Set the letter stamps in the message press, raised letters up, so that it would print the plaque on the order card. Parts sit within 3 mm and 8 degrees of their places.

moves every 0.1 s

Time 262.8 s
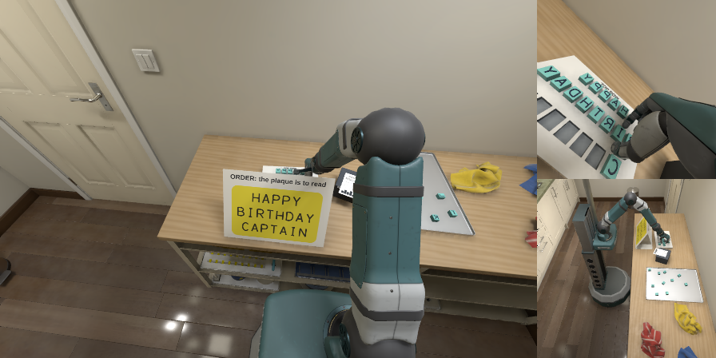C550 R541676398497600495504506600017t515524624i515569625m506543573e545554316

R500499500m500501502
R500494500
R500486500
R500473499
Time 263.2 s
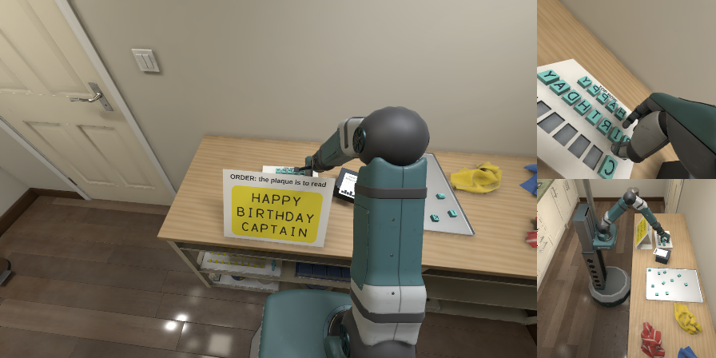C550 R541672398497600495504506600017t515524624i515569625m506544574e545553315

R503463500
R513465503500500498500
R527473506500500496500
R547479510500499494500
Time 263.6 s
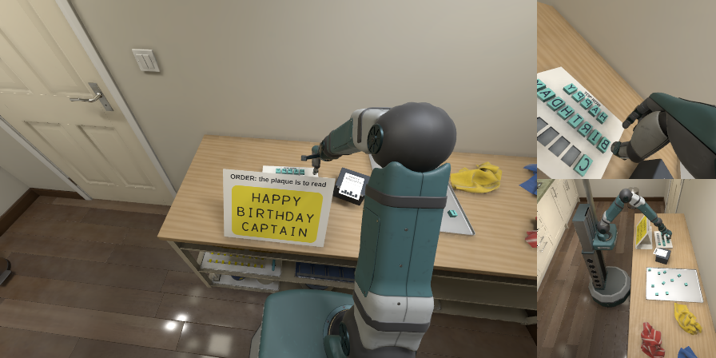C550 R548659400500600495504505600017t515524624i515569625m506544574e547547308

R563482513500499492500
R573484515500499490500
R576488515500498490500
R577492515499498489500
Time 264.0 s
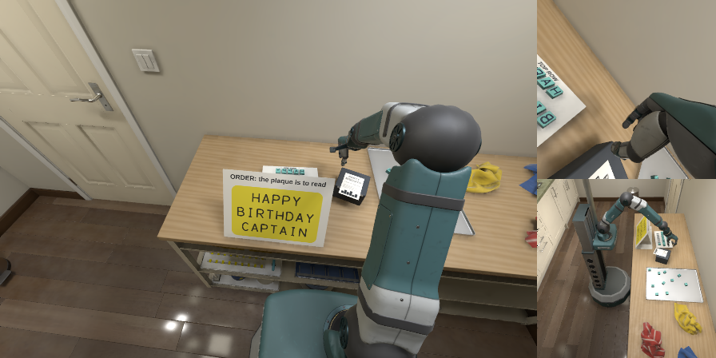C550 R577653406514599495503505600017t515524624i515569625m506544574e556548309

R578495515499497489500
R578498515498497489500
R578501515498496489500
R578505515498496489500
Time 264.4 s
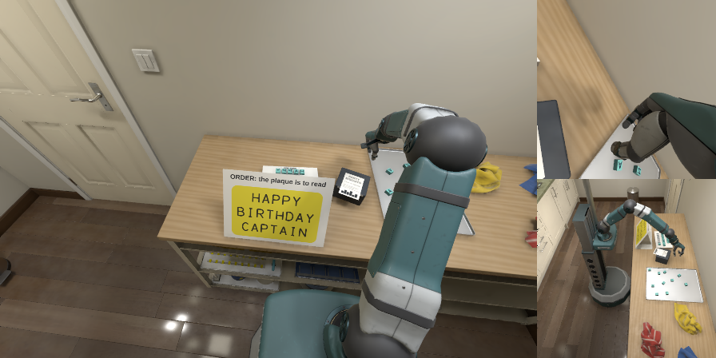C550 R609652413529596493498508600017t515524624i515569625m506544574e568556314

R578509514498495489500
R578513515497495489500
R576516515497494489500
R573519514497494490500
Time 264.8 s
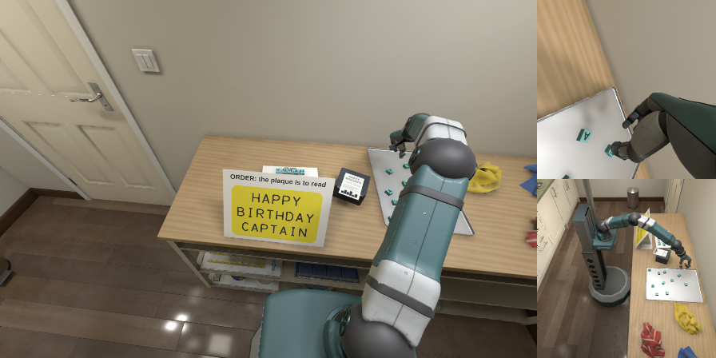C550 R641657419543590491492514599017t515524624i515569625m506544574e581573322

R567520513497494490500
R550522510498495493500
R531525506499497495500
R514527503
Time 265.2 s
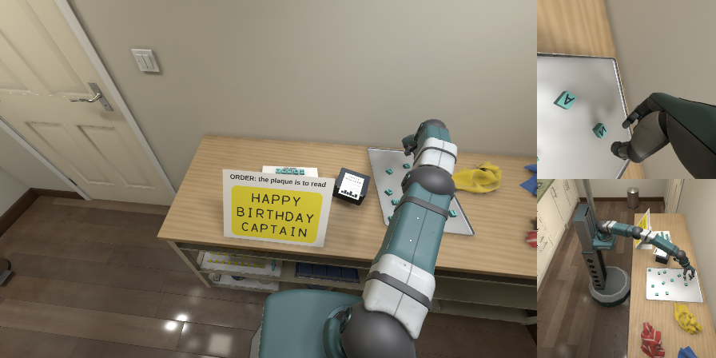C550 R659667422550586490488518598017t515524624i515569625m506544574e591598327

R506527501
R502521500
R500513500
hold
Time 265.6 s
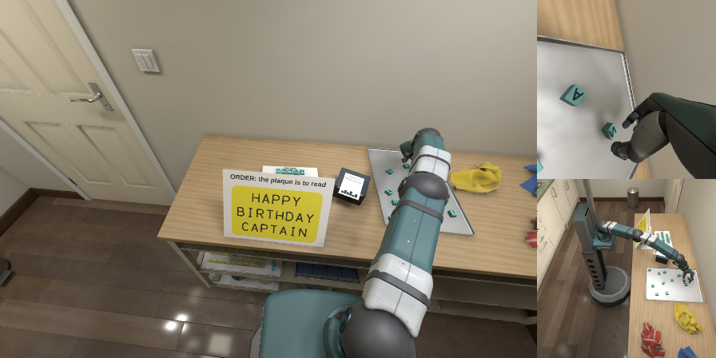C550 R660674423551586491488517598017t515524624i515569625m506544574e592604327

R499502500
hold
hold
R500503501
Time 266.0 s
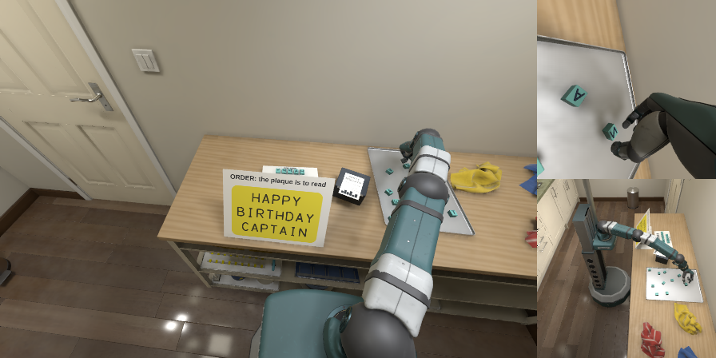C550 R660674423551585491488517598017t515524624i515569625m506544574e592604327

R501507501
R501511500
R500511500t500504500i500496500
R500509500
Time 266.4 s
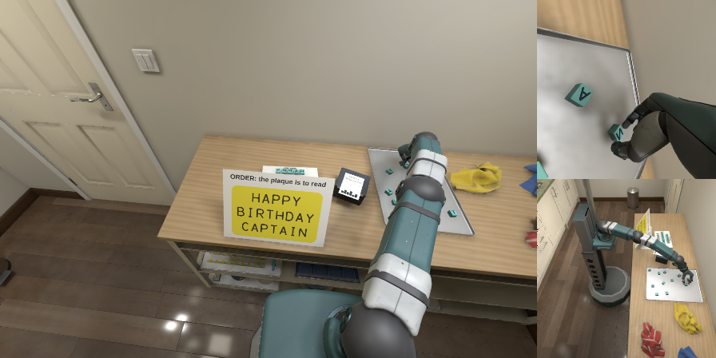C550 R660679423551586491488517598015t515526624i515568625m506544574e592608328

R500506500t500504500i500495500
R500503500t500504500i500495500
Ri500495500
Rt500503500i500496500
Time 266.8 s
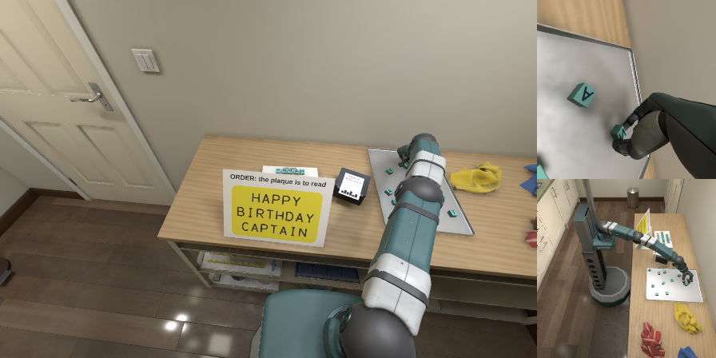C550 R660680423551586491488517598009t515529624i515563626m506544574e593609328

R500499500t499500500i500498500
R500495500t500504499i501495499m500500499
R500488500t500508498i501491497m500500497
R500473500t501510497i501490496
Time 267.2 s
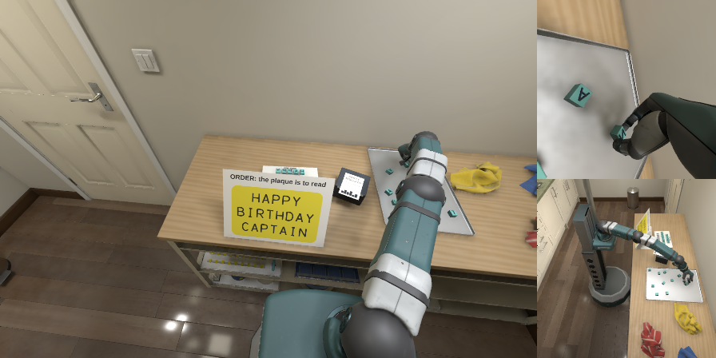C550 R660676423551585491488517598007t515530624i516561625m506544573e592607328

R499461498t501511497i501490497m500500497
R494460491499499500500m500500497
R488466483498498500500m500500497
R479472471497497499500m500500497
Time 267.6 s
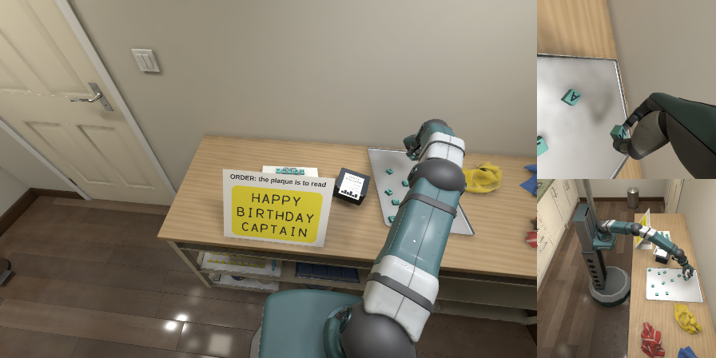C550 R657661418552585491487519597007t515531624i515561625m506544569e590590325

R471475460497496499500
R463477451496495499500m500500497
R456480447495494500500
R452485446494493500500
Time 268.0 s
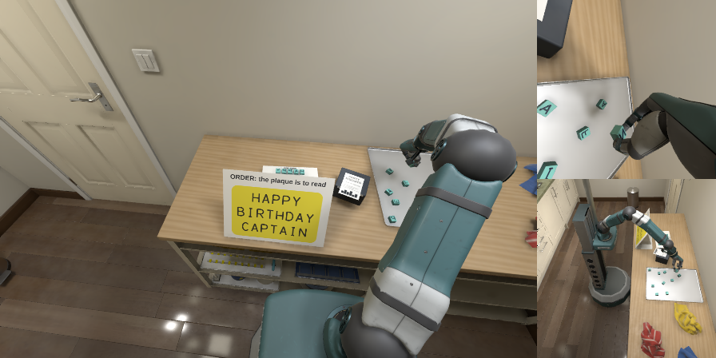C550 R641652398555583491480524595007t515531624i515561625m506544566e581561312

R450489446494492500500m500500497
R448495448494491499500
R446501451494490499500
R444507453494489500500m500501498
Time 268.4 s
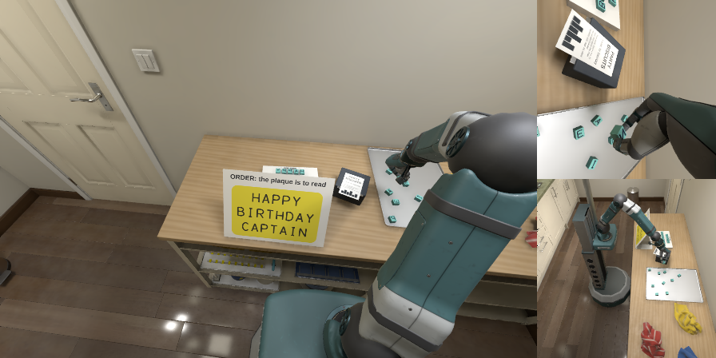C550 R619651377558581493467531589007t515531624i515561625m506544564e569544298

R442512455494489500500
R439518457494487499500
R437524459495485499500
R439528464495484499500
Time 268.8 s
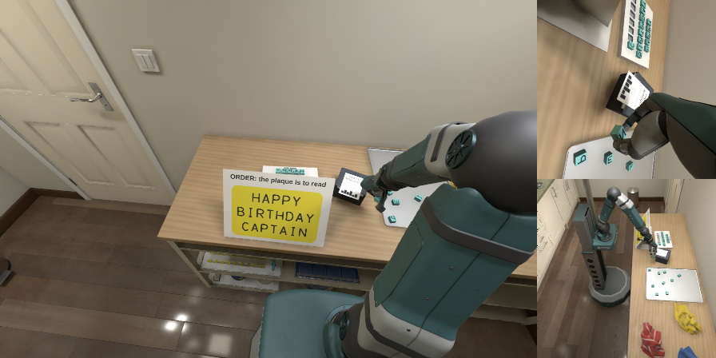C550 R595658359560580499452537579007t515531624i515561625m506545562e559536287

R444530469495485499500
R457532478496488500500
R473533488498492500500
R487532497
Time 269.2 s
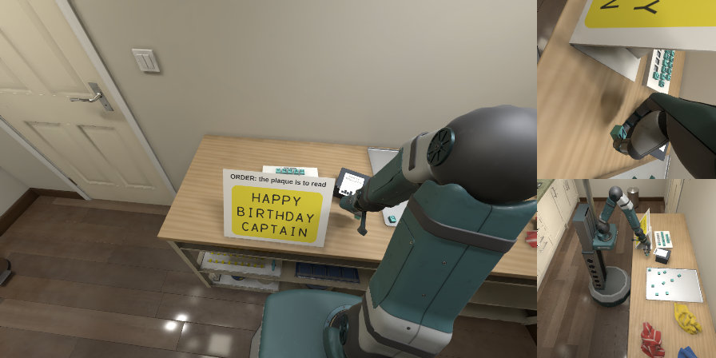C550 R580671351561579505441541569007t515531624i515561625m506545562e556537291

R494531500
R497524501
R498515500
R499507500t501505499i501495499
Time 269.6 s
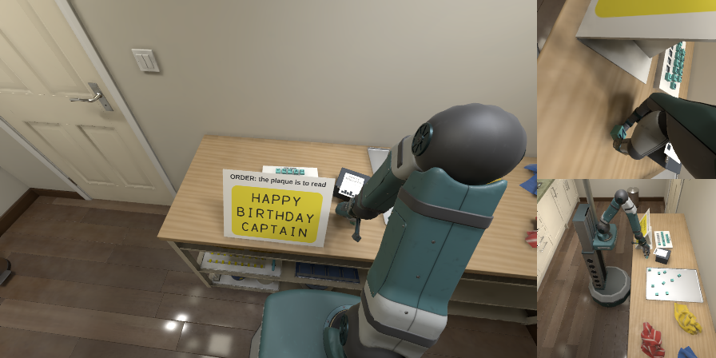C550 R579680351561579505441541569007t515531624i515561625m506545562e558542300

Rt500499500i500501500
Rt500497500i500502500
Rt500496500i500504500
hold
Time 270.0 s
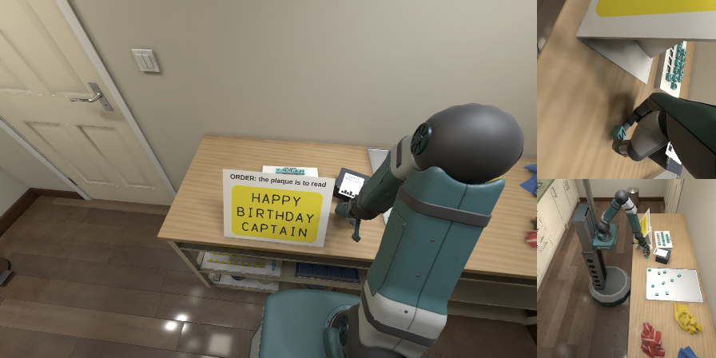C550 R579680351561579505441541569012t515528624i516564626m506545562e558543301

Ri500504500m500500501
Ri499504500
Ri499504500
Ri499504500
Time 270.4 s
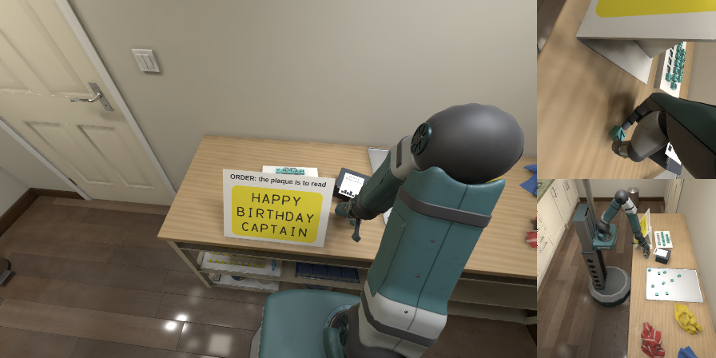C550 R579680351561579505441541569014t515527624i515566625m506545563e558543300

hold
Ri500503500
Rt500501500
Rt500499500i500505500m500499501
R500497500t500496500i500507501m500499505
R500492500i500508501m500500506
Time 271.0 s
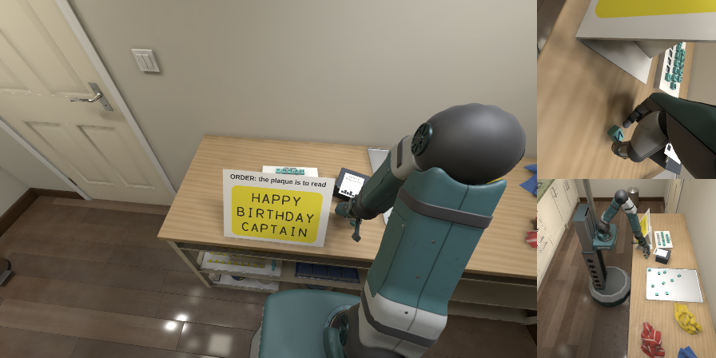C550 R579679351561579505441541569018t515525624i515572625m506544566e558542300

R500486500i500504501m500500506
R500481500i500499500m500500506
R501483500501507503500i500497500m500499505
R502491501502517508500
